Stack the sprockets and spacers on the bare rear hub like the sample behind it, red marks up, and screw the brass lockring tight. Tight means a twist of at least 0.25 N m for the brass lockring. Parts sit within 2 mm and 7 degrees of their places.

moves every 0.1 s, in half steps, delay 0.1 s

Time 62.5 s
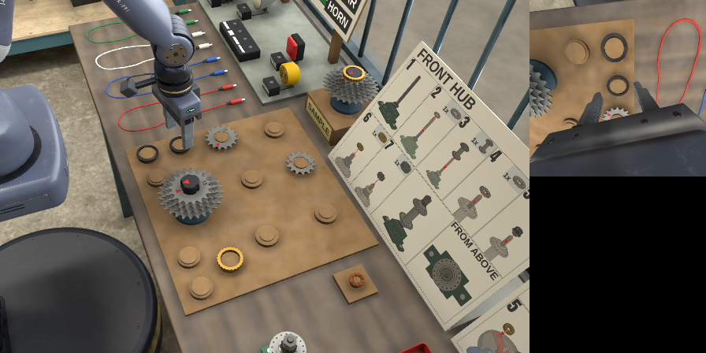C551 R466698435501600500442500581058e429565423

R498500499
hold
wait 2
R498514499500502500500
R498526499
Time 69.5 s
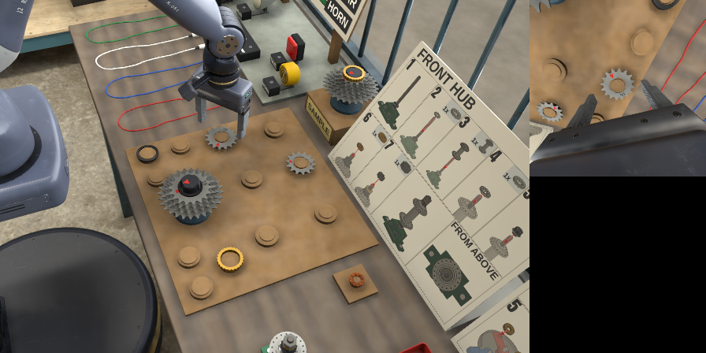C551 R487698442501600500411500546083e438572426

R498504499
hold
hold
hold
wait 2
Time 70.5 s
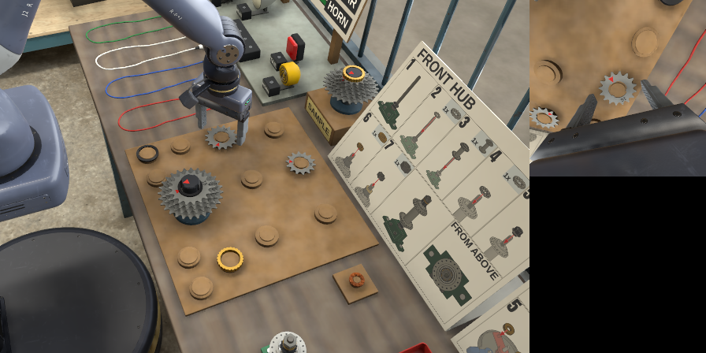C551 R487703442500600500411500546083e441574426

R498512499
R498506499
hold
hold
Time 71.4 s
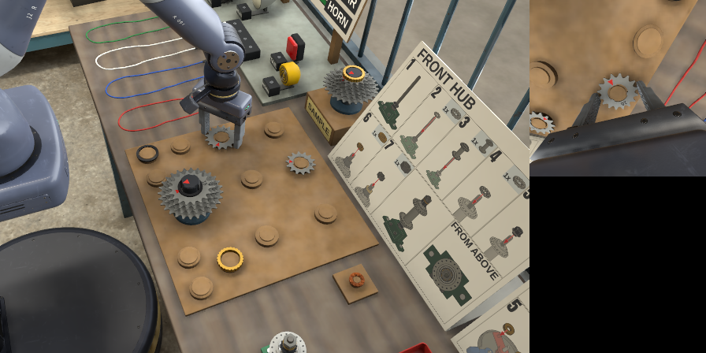C551 R487705442500600500411500546069e444576427

hold
R500496500
R500486500
R500472497501504498500
R497454493501516498500
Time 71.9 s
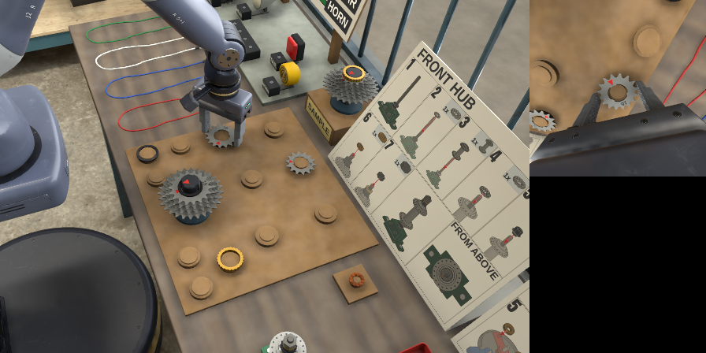C551 R487704442500600500411500546068e443576427

R495436487500530500500
R490426469500536500500
R486428451500538500500
R484438432500538500500
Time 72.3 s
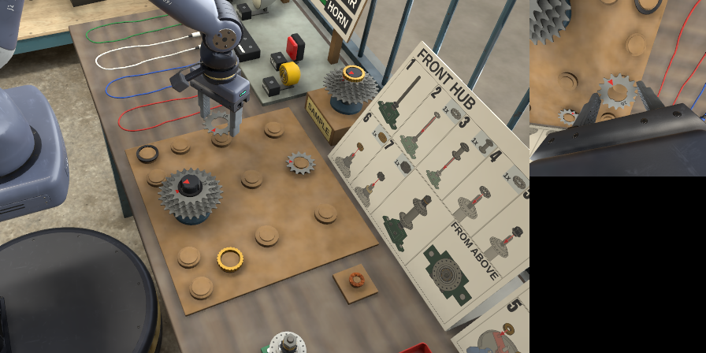C551 R486690437501600500424500565068e434568423

R480454422499536502500
R477472412499536502500
R474484408500536500500
R476492407500536500500
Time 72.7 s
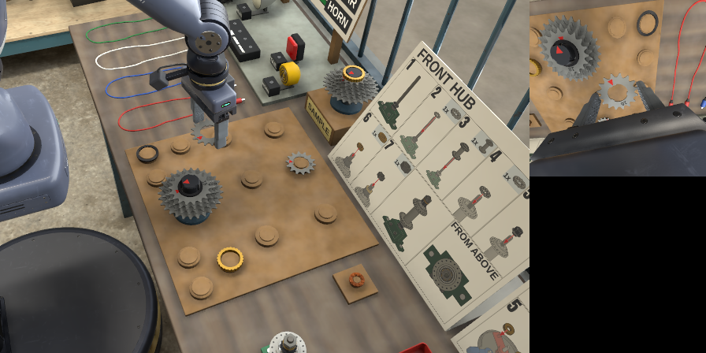C551 R481681419500600500445500584068e425561413

R478498411500536500500
R479502416499538502500
R479508426499534502500
R487512449498524499500
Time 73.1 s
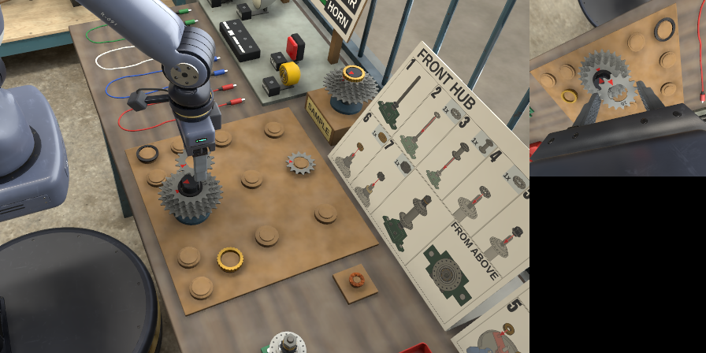C551 R476681401500600501471499596068e421559406

R493514475498512499500
R499512492
hold
R500500500
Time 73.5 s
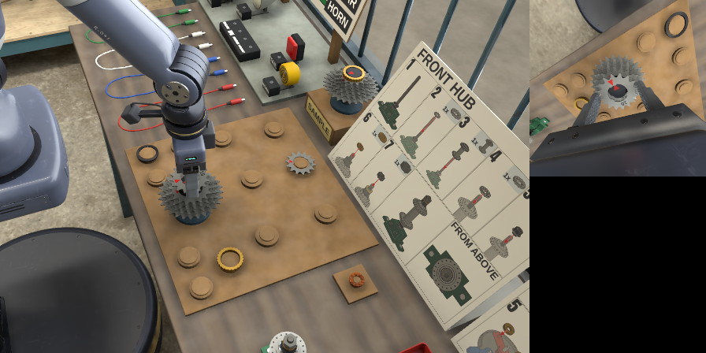C551 R475684395501600500478500598068e422560403

hold
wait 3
R498506499
R498514499
R498518499
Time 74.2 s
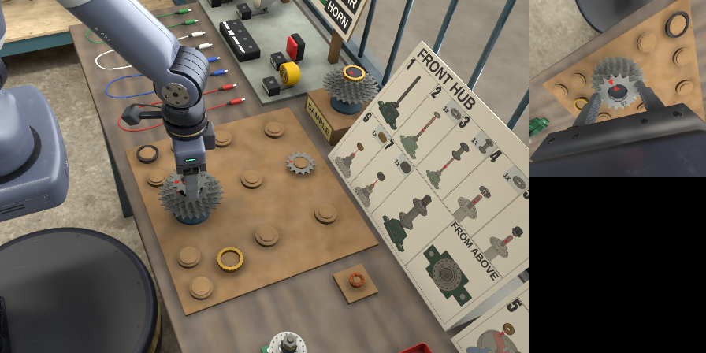C551 R475685395501600500478500598068e422560403

R500520500
R500518500
R500514500
hold
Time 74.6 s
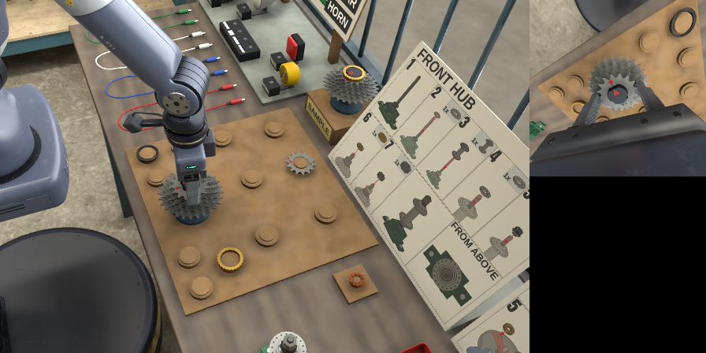C551 R475689395501600500478500598068e426562402

hold
hold
R498500499500500500514
R498500499500500500510
hold
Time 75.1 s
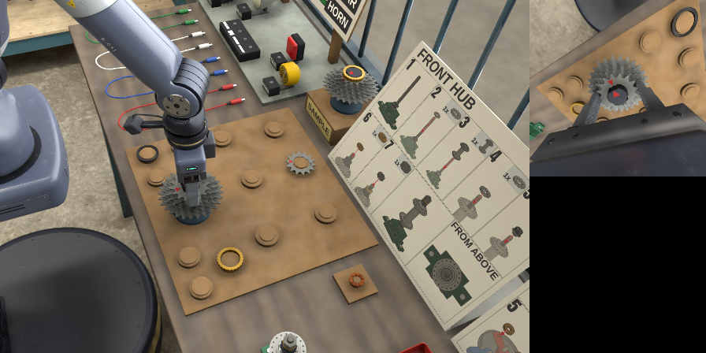C551 R475689395501600500478500598068e426562402

hold
R499490502
R498474503
R487460515
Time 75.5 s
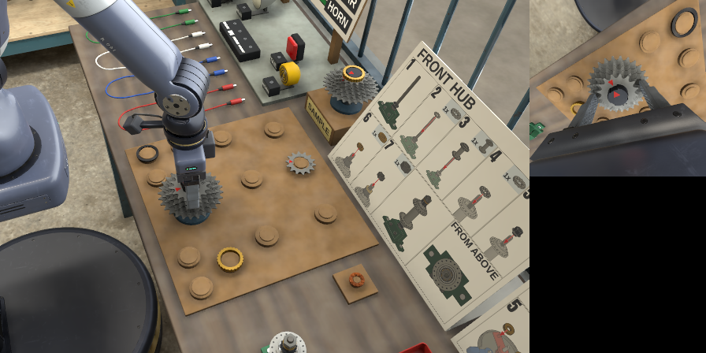C551 R475689395501600500478500598078e426562402

R472454536
R455464556
R445484571
R438504576502500501480
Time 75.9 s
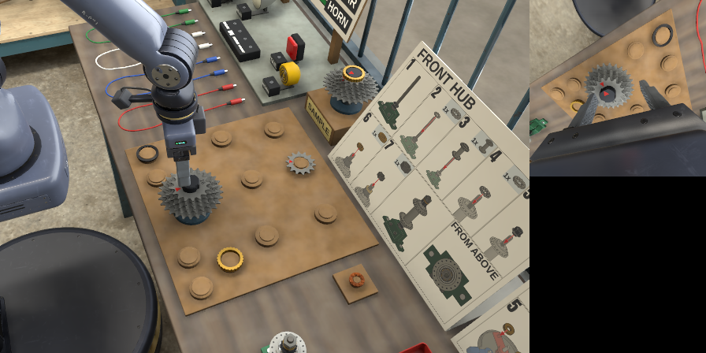C551 R469680403501600500478500598078e415557406

R438516576
R443528573
R448544566
R457556553
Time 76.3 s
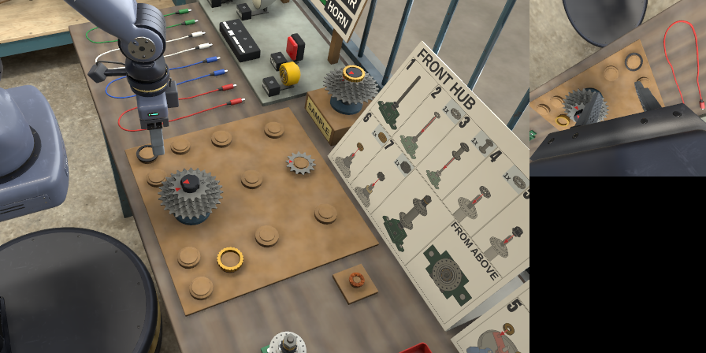C551 R456683419501600500478500598058e409556411

R473562535
R486556520
R493536507500500500500
R497520500
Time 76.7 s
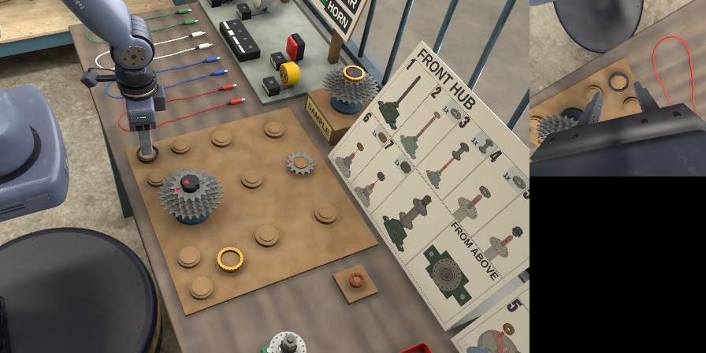C551 R450696428500600500478500598058e419559418

hold
R501502498
R500500500
hold
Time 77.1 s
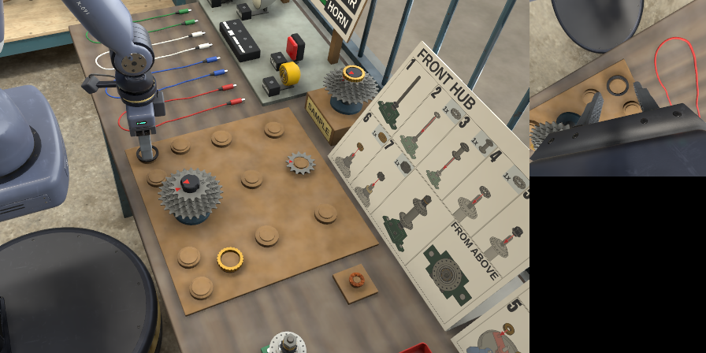C551 R450699428501600500478500598058e422561419

hold
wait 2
R500514497
R500528497
R498528499
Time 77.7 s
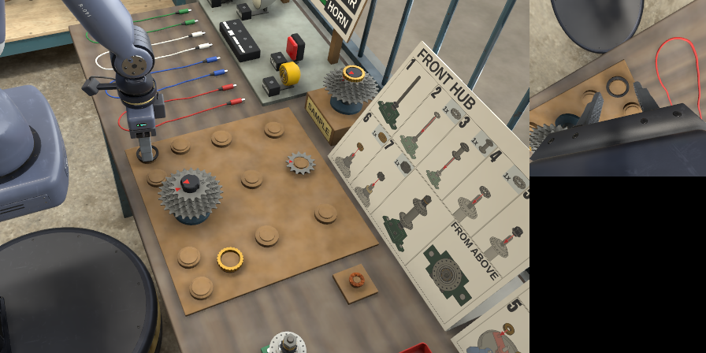C551 R450701428500600500478500598058e424562420

R498520499
R498512499
R501508498
hold
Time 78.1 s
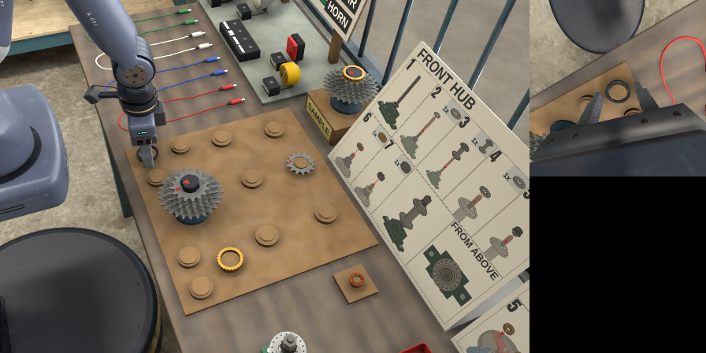C551 R450705428501600500478500598058e429565421

R500500500
R500498500502500501473
hold
R498500499500500500500
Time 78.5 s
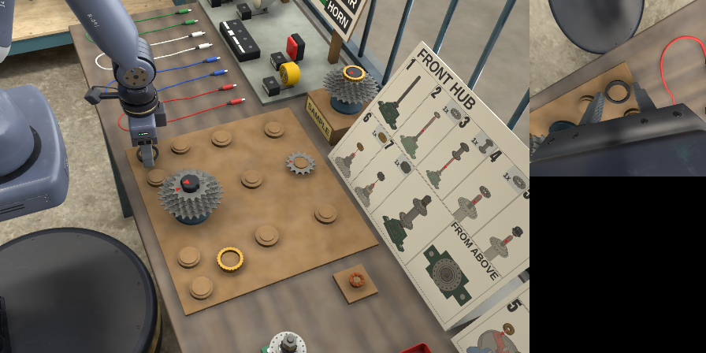C551 R450705428500600501478499598048e430565421

hold
R498498499
R501488498
R501474498
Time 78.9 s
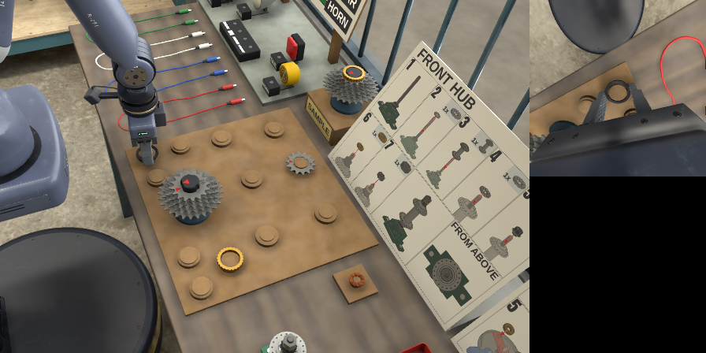C551 R450705428500600501478499598043e429565421

R503454495
R506436487
R520424472
R534422456
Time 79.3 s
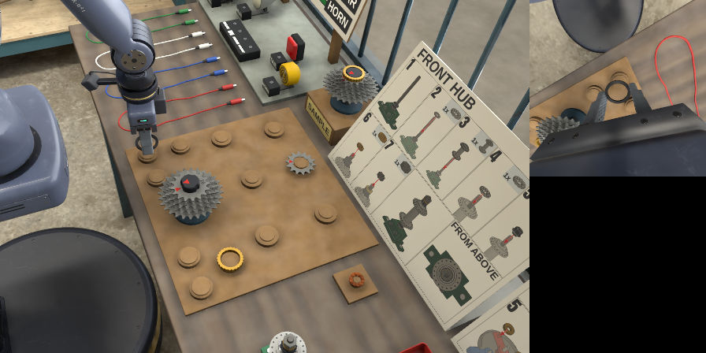C551 R451693426500600501478499598043e419559417

R550436437
R558456426
R564476418497502500500
R565490416
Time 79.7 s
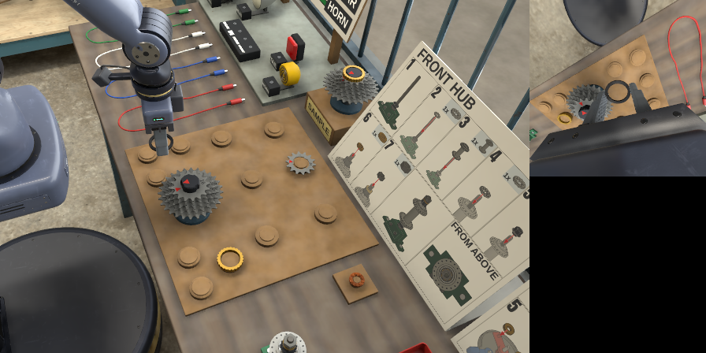C551 R462681412500600501478499598043e410556410

R560500422
R551508435
R532514459
R515516479
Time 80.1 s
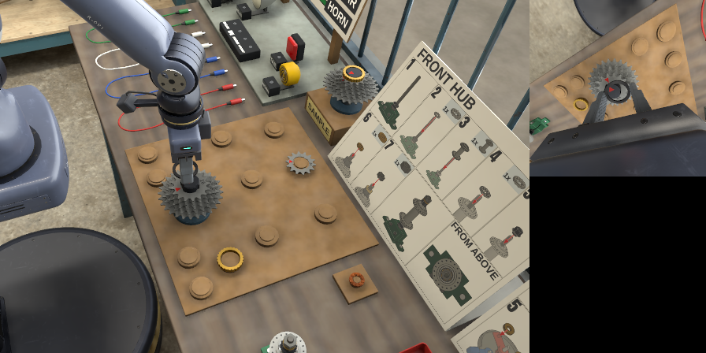C551 R474681397500600500479500598043e418559404

R505512493
R501506498
R500502500
hold
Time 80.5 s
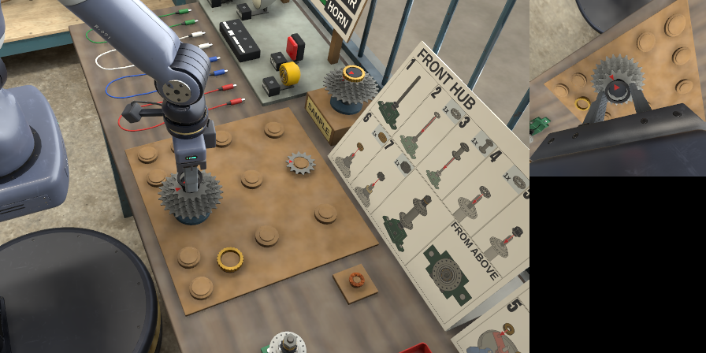C551 R475683395500600500479500598043e422560403

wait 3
R498506499
R498512499
R500518500
R500518500
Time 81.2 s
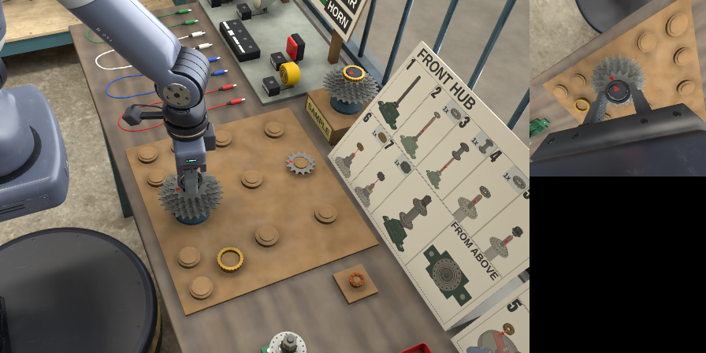C551 R475685395500600500479500598043e423561403

R499516502
R498512499
R500506500
R500502500
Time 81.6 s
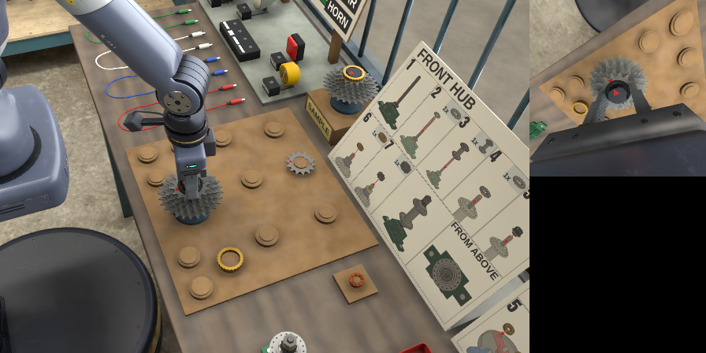C551 R475688395500600500479500598043e426562402

hold
hold
R500500500500500500514
R500500500500500500510
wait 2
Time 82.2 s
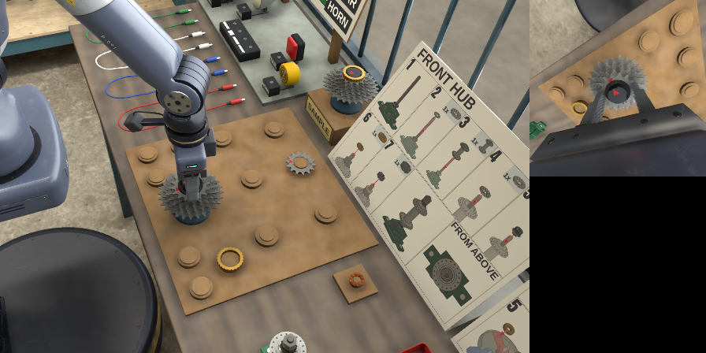C551 R475688395500600500479500598053e426562402

R500492500500500500522
R503478502
R517464510501496498500
R540460523501492498500
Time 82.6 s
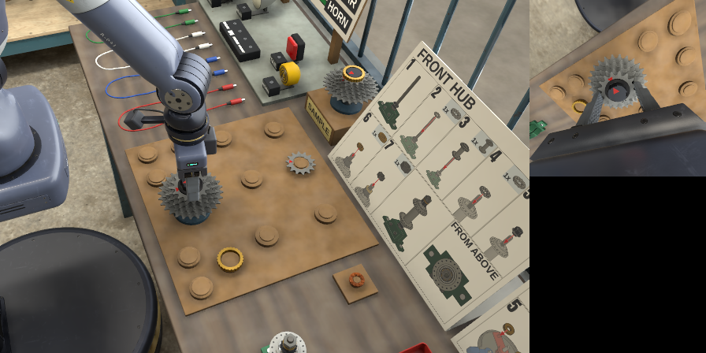C551 R476686396500600500479500598064e424561403

R561468536500490500500
R576484544502490501500
R584496547502490501500
R586500549500490500500
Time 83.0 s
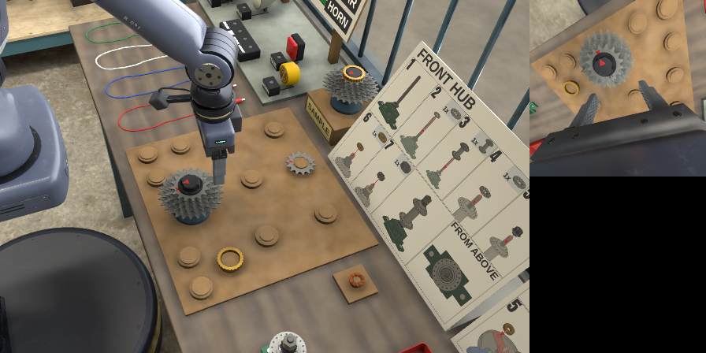C551 R488680403500600500472500596075e427563406

R583502549500490500500
R581506548501490498500
R582512546501490498500
R581518545501492498500
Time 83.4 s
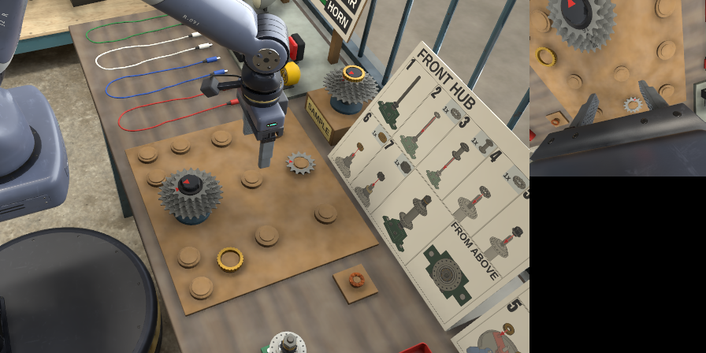C551 R507680414500600501465500594075e440571410

R575530543501492498500
R565544539501490498500
R552556530500490497500
R533560519500490497500
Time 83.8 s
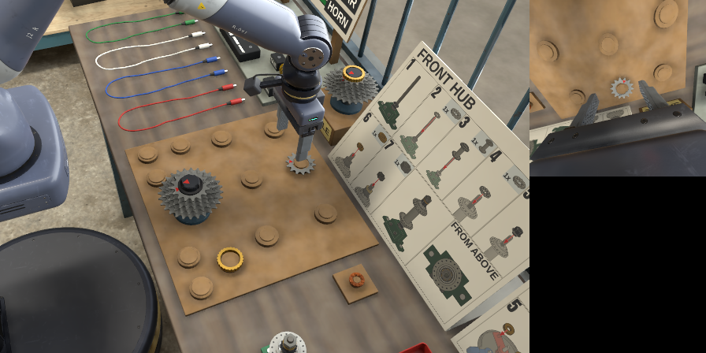C551 R523687423500600501459499591075e453583415

R517550510501492498500
R507532505
R500516500
R498506499
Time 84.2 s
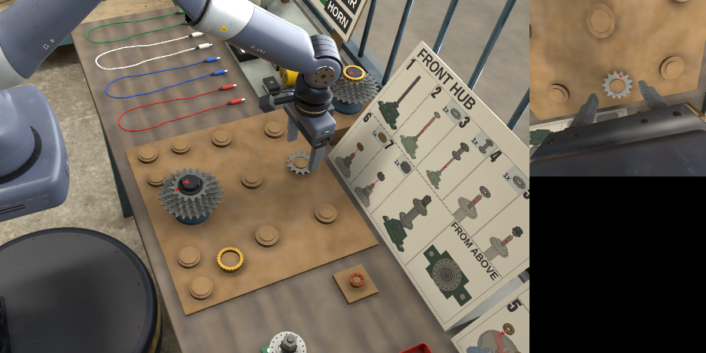C551 R529698426500600501454499589075e460591417

R498502499
hold
hold
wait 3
R498512499
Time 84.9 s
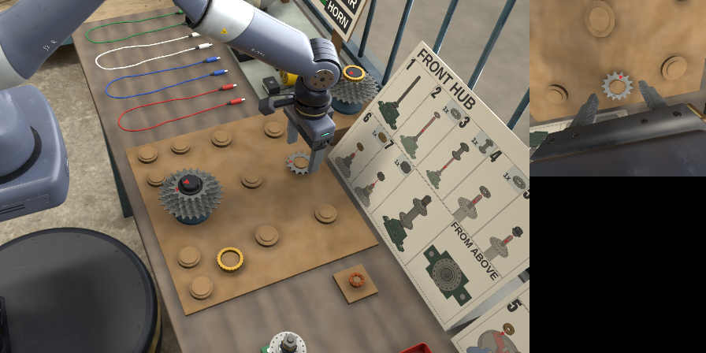C551 R529699426501600501454499589075e460592417

R498526499497500500500
R498526499
R498518499
R497512498
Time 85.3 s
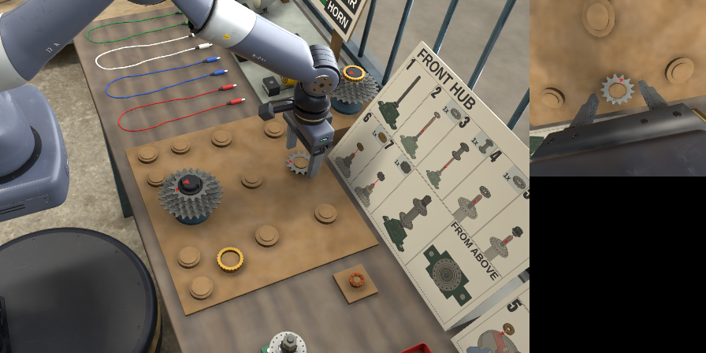C551 R529703426500600500454500589075e461594418

R498508499
hold
hold
R498498499500500500473
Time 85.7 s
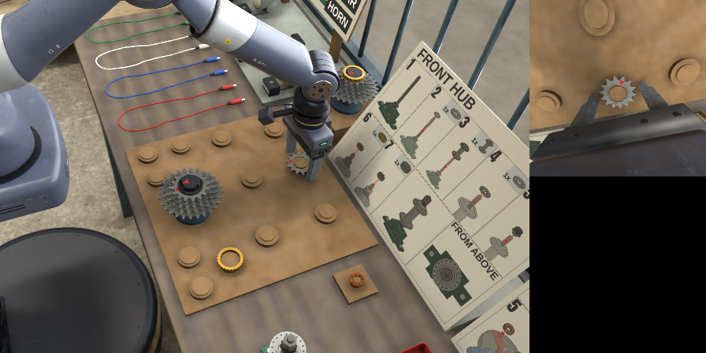C551 R529706426500600500454500589075e462595418

hold
hold
hold
hold
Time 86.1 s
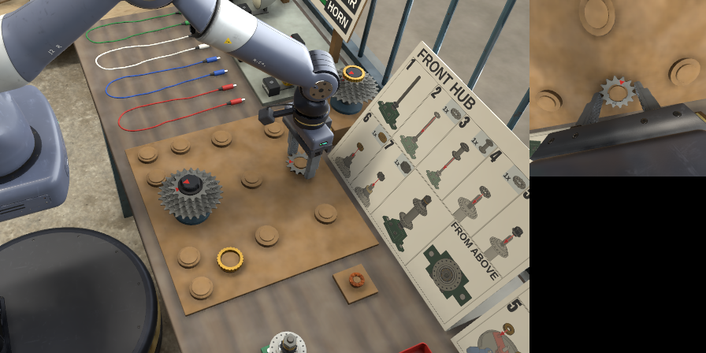C551 R529705426500600500454500589061e462596418

hold
R497496500
R498486499
R497472498500498500500
R493454495500492500500
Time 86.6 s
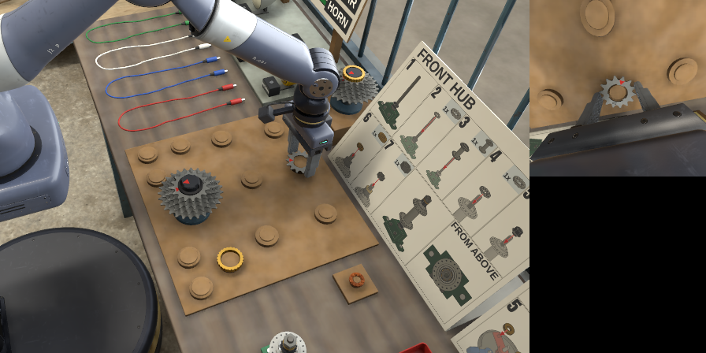C551 R529704426500600500454500589060e462595418

R487440494500484500500
R473426486500480500500
R454422475502482501500
R436434462502482501500
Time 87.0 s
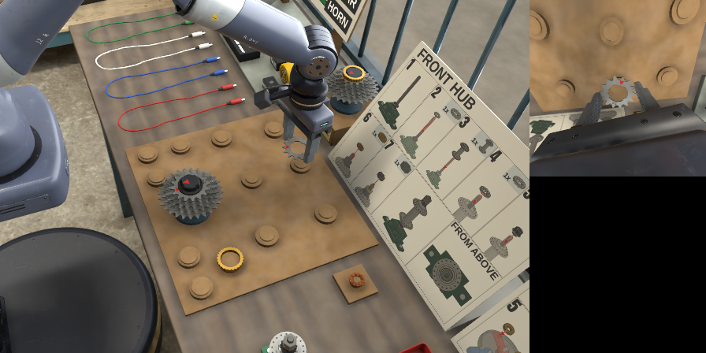C551 R524690424501600500444501583060e456586416

R422452454500480500500
R414470451500480500500
R411482449500482500500
R409492448500482500500
